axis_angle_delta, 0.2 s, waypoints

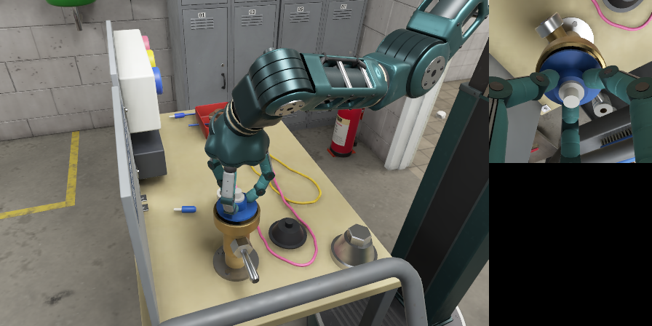R 609 36 172, 0 0 -100, -39 92 0, 27, tips 0 -21 151, 19 11 151, -19 11 151. Camera 782 454 583, -32 -73 -60, -92 39 3

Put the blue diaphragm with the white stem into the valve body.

position: 0.0 0.0 -0.9; rotation: 0.00 0.99 -0.11 0.3; gripper: 1.2; thumb: 0.0 2.1 -1.1; index: -2.5 -1.5 -1.6; middle: 2.5 -1.5 -1.6
